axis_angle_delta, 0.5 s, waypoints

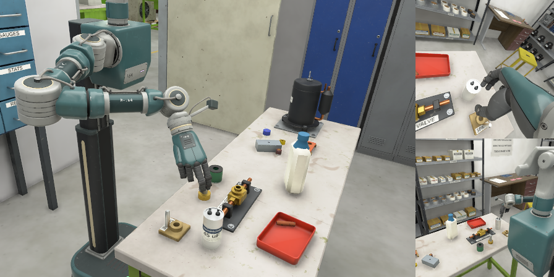R 540 -294 1019, 16 14 -98, 68 -73 1, 43, tips 15 17 124, 24 76 125, 6 76 126, -10 40 66, -21 39 59. Base. Camera 854 -996 1525, -36 82 -44, 90 43 7

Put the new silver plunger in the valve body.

position: -7.8 -3.1 -3.5; rotation: -0.64 0.74 0.19 11.9; thumb: 0.0 0.0 0.0; index: 0.0 -0.1 0.0; middle: 0.0 0.0 0.0; ring: 0.0 0.0 0.0; little: 0.0 0.1 -0.1
base: 0.0 0.0 0.0
